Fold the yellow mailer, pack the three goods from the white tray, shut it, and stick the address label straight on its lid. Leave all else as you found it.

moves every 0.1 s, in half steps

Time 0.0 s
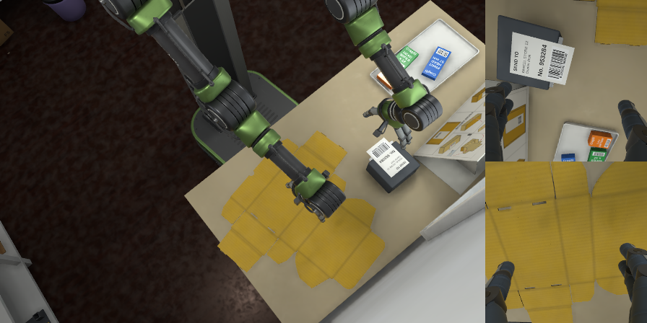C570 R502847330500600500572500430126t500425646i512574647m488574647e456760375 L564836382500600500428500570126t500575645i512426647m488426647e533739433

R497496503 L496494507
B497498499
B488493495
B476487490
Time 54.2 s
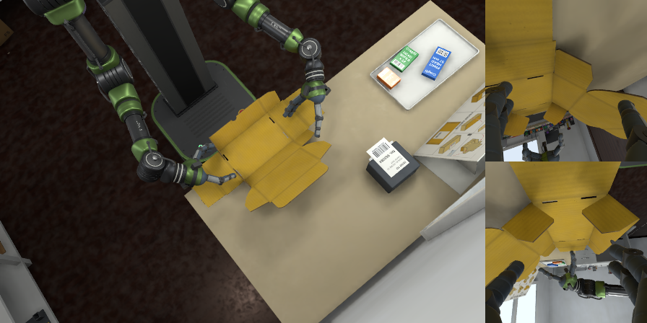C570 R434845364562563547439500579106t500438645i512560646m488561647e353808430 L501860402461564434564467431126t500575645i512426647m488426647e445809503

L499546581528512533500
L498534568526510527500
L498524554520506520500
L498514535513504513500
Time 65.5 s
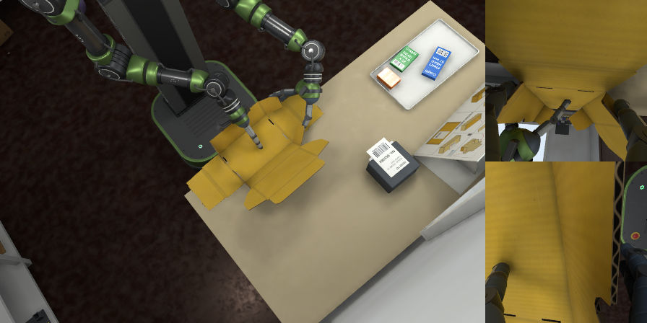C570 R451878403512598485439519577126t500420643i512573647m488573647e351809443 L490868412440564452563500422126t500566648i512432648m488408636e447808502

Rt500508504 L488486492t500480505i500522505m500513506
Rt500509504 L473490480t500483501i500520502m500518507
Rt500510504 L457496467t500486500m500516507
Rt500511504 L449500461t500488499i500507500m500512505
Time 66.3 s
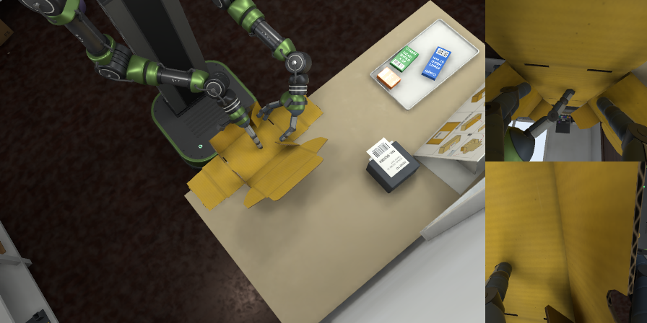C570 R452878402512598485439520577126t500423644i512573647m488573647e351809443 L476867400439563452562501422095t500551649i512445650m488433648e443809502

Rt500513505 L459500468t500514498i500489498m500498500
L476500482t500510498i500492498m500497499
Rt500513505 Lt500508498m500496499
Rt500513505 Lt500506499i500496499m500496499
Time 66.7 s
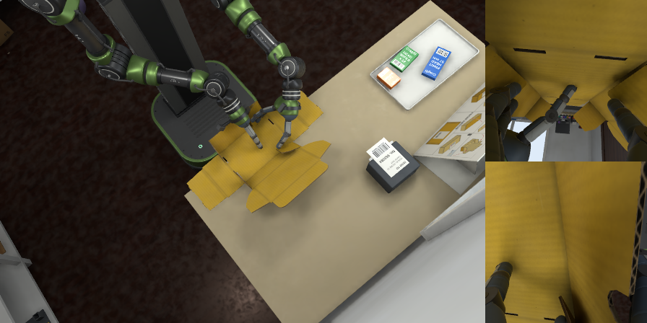C570 R452878402512598485439520577126t500423645i512573647m488573647e351809443 L472867397439563452562501422113t500563647i512436648m488431648e442809502

Rt500514505 Lt500505499
Lm500497499
Lt500499500i500501500m500500499
Rt500514505 Lt500495501i500503501m500503501
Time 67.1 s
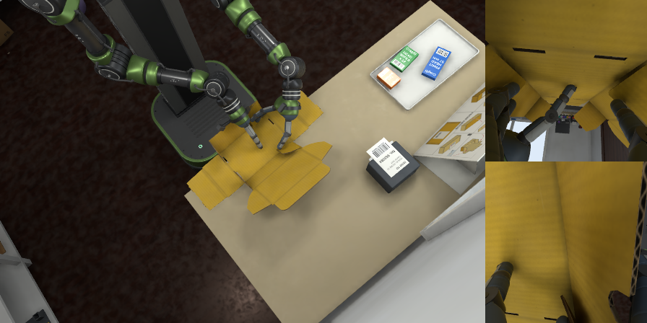C570 R452878402513598485439520577126t500424645i512573647m488573647e351809443 L472867397439563452563501422116t500565647i512435647m488429647e442809502

Rm500501500 Li500504501
Rt500514505m500501499 Li500502501
Lt500501500m500499500
Lt500503499i500498499
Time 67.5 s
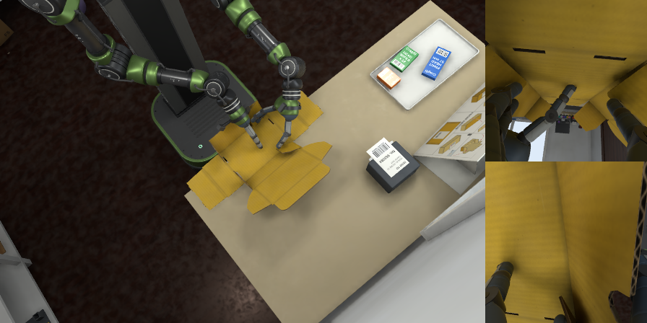C570 R452878402513598485439520577126t500424645i512573647m488574646e351809443 L472867397439563452563501422110t500562648i512438648m488432649e442809502

Rt500514505 Lm500497499
Li500498499
Rt500515505m500500501 Lt500502500
L509498508t500503500i500498500m500497499
L528496523t500503499
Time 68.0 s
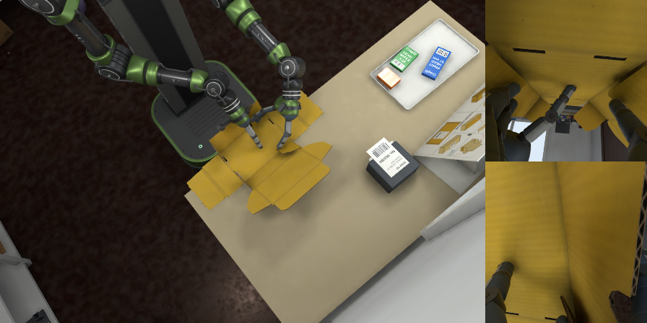C570 R452878402513598485439520577126t500425645i512573647m488575646e351809443 L472867397439563452563501422114t500564647i512436647m488430648e442809502

Rm500499500 L545496537t500501499i500499500m500498499
Rm500499500 L557494545t500497501i500503501m500502501
Rm500499500 L558496546t500495501i500505501m500503501
L555496544t500496501i500503501m500502501
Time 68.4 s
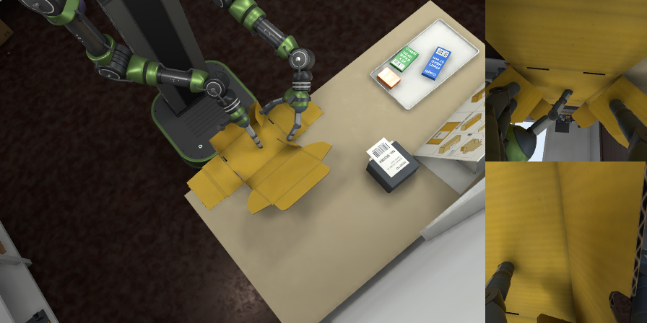C570 R452878402513598485439520577126t500425645i512573647m488574647e351809443 L480866403439563452563501422114t500564647i512435648m488430648e444809503

L540496534t500499500
L521498519t500507498i500494498m500501498
L507498507
hold
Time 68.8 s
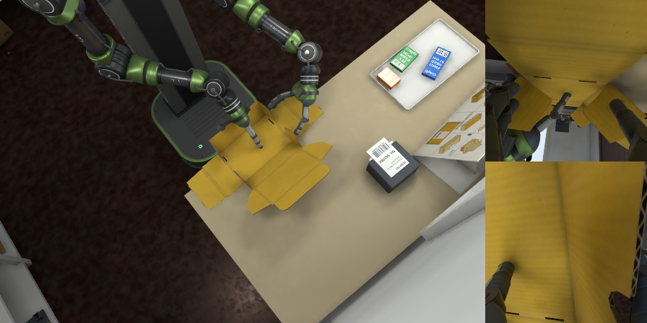C570 R452878402513598484439520577126t500425645i512573647m488573647e351809443 L487866409439563452563501422116t500566646i512434647m488433648e445808503

Rt500514505
L497500501500498500500
Lt500501500
hold
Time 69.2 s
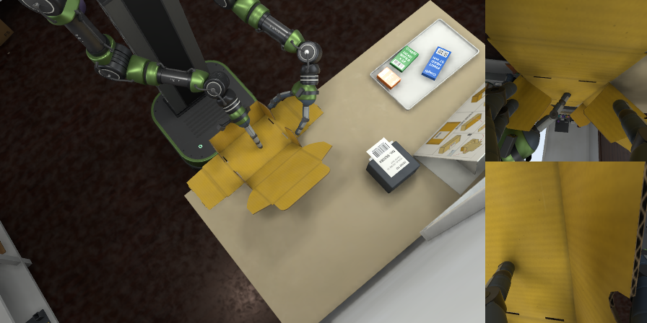C570 R452878402513598484439520577126t500425646i512573647m488573647e351809443 L487866409439563451563501422119t500568645i512432646m488432647e445808503

L500498500
hold
hold
Rt500513505 L500500500
L501500498
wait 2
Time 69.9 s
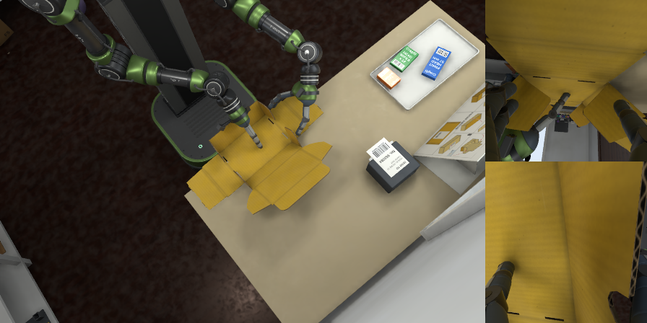C570 R452878402513598484439520577126t500425646i512573647m488573647e351809443 L487866409440563451563501423120t500569645i512432646m488432647e445808503

Rt500513504
hold
L501498503t500496500i500505500m500504500
L509494508t500488500i500513500m500512500
L517490511499496504500t500488500i500513500
L520484499497488512500t500489500i500512500m500511500
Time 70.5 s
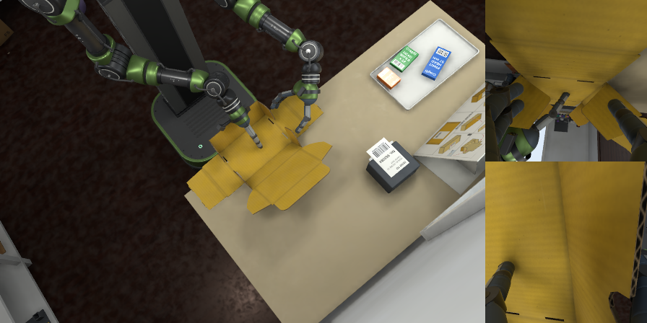C570 R452878402513598484439520577126t500425646i512573647m488573647e351809443 L489865410439562451564501423101t500560646i512442646m488442647e446808503

L517480482493478522500t500489500i500513500m500511500
Rm500501500 L511474464491468532500t500488500i500513500m500512500
L511470454489462538500t500488500i500513500m500511500
L510468449487458542500t500488500i500512500m500512500
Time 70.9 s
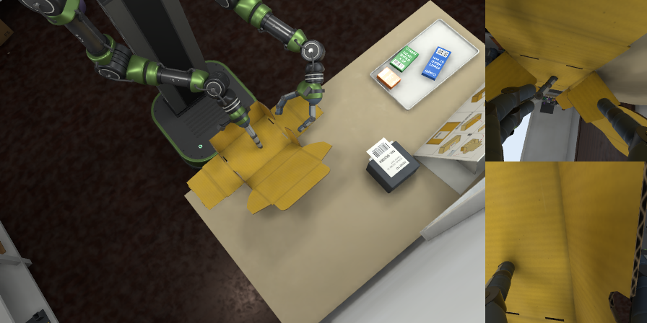C570 R452878402513598484439520577126t500425646i512573647m488574647e351809443 L492860404439549437575510435074t500546646i512457646m488454647e447808502

L511466447486456543500t500490500i500505500m500510500
Rm500499500 L509468451487458542500t500495500i500505500m500505500
L510472456489464536500t500499500i500501500m500501500
L506482473492476523500t500495499i500506499m500504499
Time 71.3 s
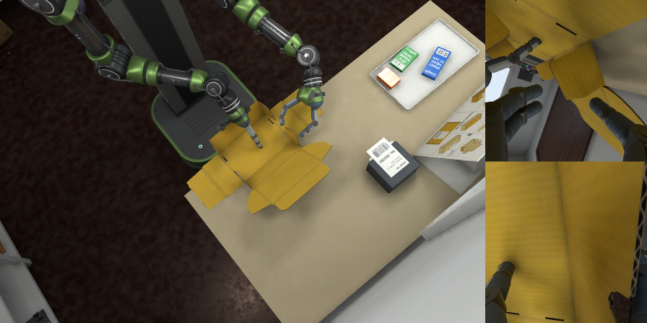C570 R452878402513598484439520577126t500425646i512573647m488574647e351809443 L494854394448528419585527454058t500538646i512463646m488463647e446808502

L500490486t500498500i500501500m500502500
L485500483t500495500i500503500m500504500
Rt500512504 L473504472t500501500i500499500m500500501
L467506466i500499500
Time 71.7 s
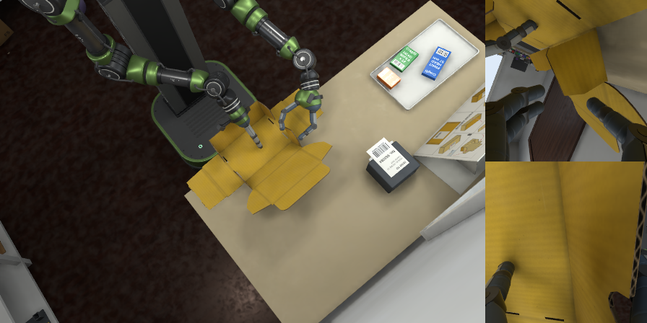C570 R452878402513598484439520577126t500425646i512573647m488574647e351809443 L493853391451524416586530458052t500535645i512466646m488465647e445808501

L467506471m500499500
L471506490500500500500
L473506511498500503500
L473500530498504506500
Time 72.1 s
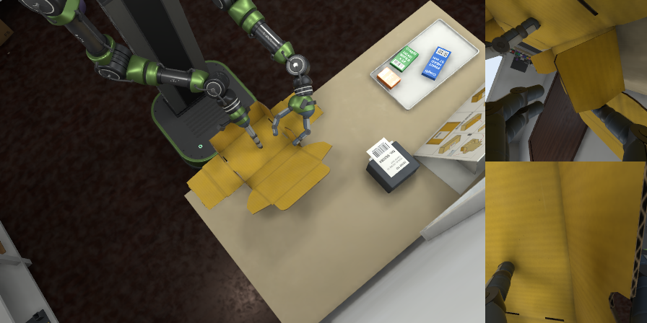C570 R452878402513598485439520577126t500425645i512573647m488574647e351809443 L487854388451524416586530458055t500536645i512465646m488465647e444808502

L470492538496510509500
L469492544498518511500
L469496547497524512500
L474502547497528512500
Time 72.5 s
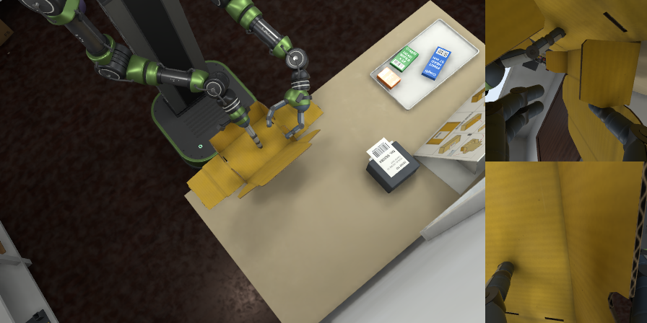C570 R452878402513598485439520577126t500425645i512573647m488574647e351809443 L482853395442519421580534450055t500537645i512465646m488465647e441809505

L476506544498530511500
L480510537499528509500
R493510503 L485510531500524507500
R494494498 L490508519499516504500t500500501
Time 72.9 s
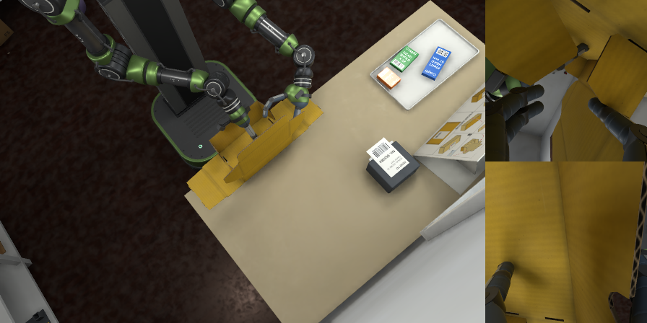C570 R452878402513598485439520577126t500425645i512573647m488574647e351809443 L478854402430515430569537438055t500536645i512465646m488465647e444809503

R494474494506498506500
R499460487506496506500
R507454483t500505502
R518458473t500493498
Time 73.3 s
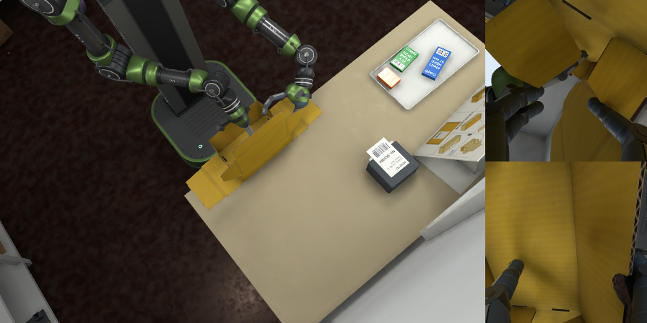C570 R452872400510599487437516576120t500437649i512573647m488574647e352809443 L477855403426514434566538435054t500535646i512465646m488465647e445809503

R520470473t500490497
R515486481t500490496 Lt500502500
hold
hold
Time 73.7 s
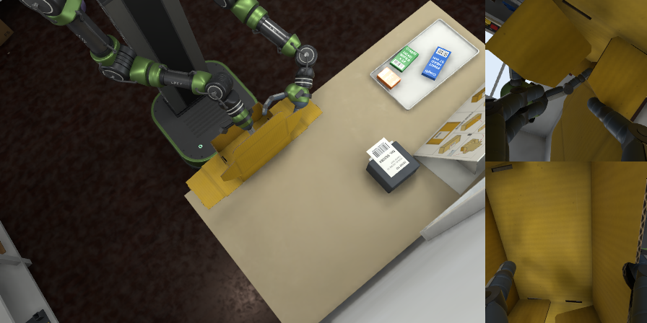C570 R455868397510599488437516576126t500426646i512573647m488574646e356809441 L477855403426514434566538435054t500536646i512465646m488465647e445808503

R497498501 Lt500502500
Lt500502499
Lt500502499
L499498502500500500500
hold
